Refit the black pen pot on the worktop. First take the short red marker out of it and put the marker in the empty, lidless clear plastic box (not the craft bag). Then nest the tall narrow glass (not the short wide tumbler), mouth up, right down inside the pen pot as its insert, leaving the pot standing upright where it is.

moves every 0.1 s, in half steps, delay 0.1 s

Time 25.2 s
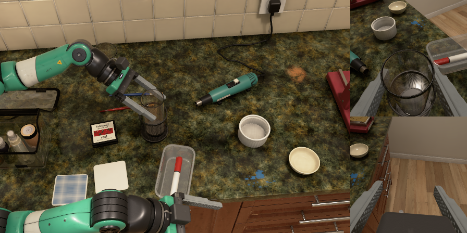C555 R525698317584554507508500400080e414678308 L489716406577557472465500406063e383683406

hold
hold
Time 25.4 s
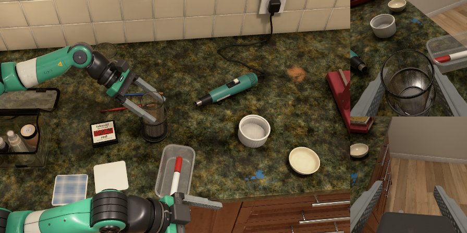C555 R525698317584554507508500400080e414678308 L489718406577557472465500406063e383683406

hold
L500502500500500500500
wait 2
L500500500
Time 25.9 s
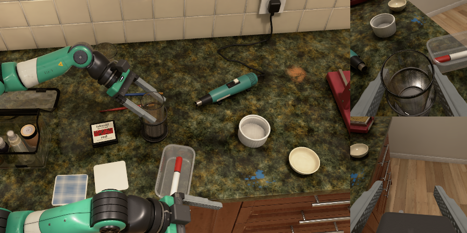C555 R525698317584554507508500400080e414678308 L489718406577557472466500406063e383683406

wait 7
L500498500500500500517
L500500500
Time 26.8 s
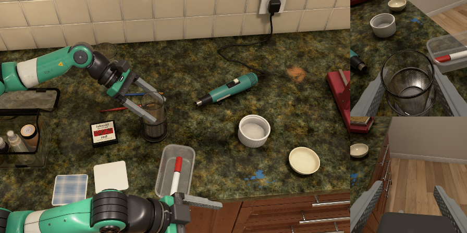C555 R525698317584554507508500400080e414678308 L489718406577557472466500406063e383683406

hold
hold
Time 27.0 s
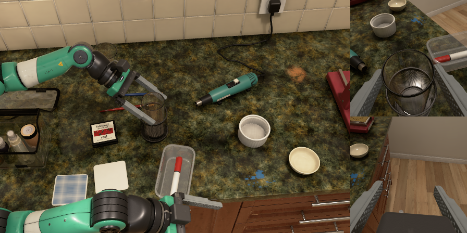C555 R525698317584554507508500400080e414678308 L489718406577557472466500406080e383683406

hold
L495498501
L488494505
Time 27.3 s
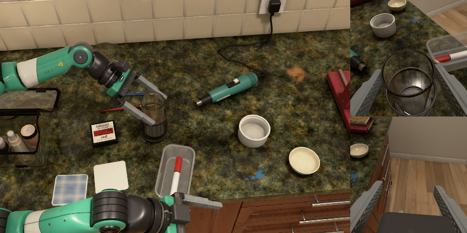C555 R525698317584554507508500400080e414678308 L489718406577557472466500406080e383683406

L473484510
L458472517
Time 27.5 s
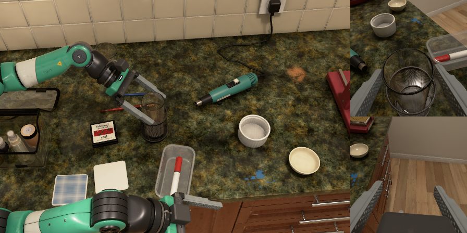C555 R525698317584554507508500400080e414678308 L488717406577557472466500406080e383683406

L440456523
L428442527
